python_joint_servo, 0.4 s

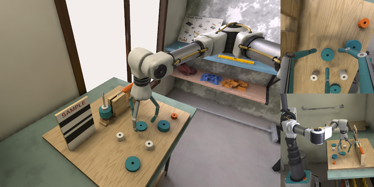R joints 95 44 -98 116 87 -83 -95, 546 -143 53, 0 0 -100, -97 23 0, 87, tips 0 -50 199, 43 25 200, -43 25 199. Torso joints 301. Base. Camera 246 249 554, 50 -65 -57, -79 -62 1
arm.servo_j([1.666, 0.769, -1.710, 2.027, 1.526, -1.451, -1.653])
arm.gripper.move(0.087)
arm.move_thumb(0.000, -0.050, 0.199)
arm.move_index(0.043, 0.025, 0.200)
arm.move_middle(-0.043, 0.025, 0.199)
torso.move(0.301)
base.move(0.000, 0.000, 0.000)

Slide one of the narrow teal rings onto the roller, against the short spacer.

arm.servo_j([1.647, 0.764, -1.743, 2.020, 1.495, -1.415, -1.651])
arm.gripper.move(0.059)
arm.move_thumb(0.000, -0.034, 0.199)
arm.move_index(0.031, 0.018, 0.200)
arm.move_middle(-0.030, 0.017, 0.199)
